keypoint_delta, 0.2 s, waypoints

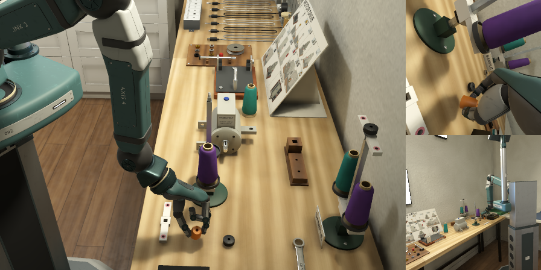R -17 801 700, 10 91 -39, 97 -1 24, 8, tips 15 32 124, 15 65 125, 6 44 63. Base. Camera 848, 0 60 80, 100 0 0

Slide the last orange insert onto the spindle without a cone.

R490506511528486479510486480t500510497i501490497m500500500 B500500500
